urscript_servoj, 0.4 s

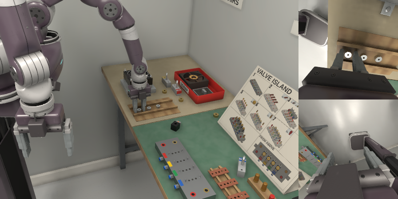R joints 45 9 11 144 1 16 41, 219 -344 299, 0 0 -100, -100 -6 0, 94. L joints 8 50 60 52 0 17 -77, 428 239 19, 0 0 -100, 94 35 0, 30. Torso joints 916. Base. Camera 452 -876 799, 2 84 -55, 100 0 2
servoj([0.7824, 0.1608, 0.1846, 2.5188, 0.0101, 0.2722, 0.7138]) # right
rq_move(0) # right
servoj([0.1359, 0.8770, 1.0559, 0.9157, 0.0020, 0.2931, -1.3505]) # left
rq_move(175) # left
set_torso([0.916])
set_base([0.000, 0.000, 0.0000])

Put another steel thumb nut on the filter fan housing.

servoj([0.7824, 0.1606, 0.1847, 2.5191, 0.0095, 0.2722, 0.7148]) # right
servoj([0.1363, 0.8929, 1.0524, 0.9063, 0.0014, 0.2887, -1.3502]) # left
set_base([0.000, 0.000, -0.0001])
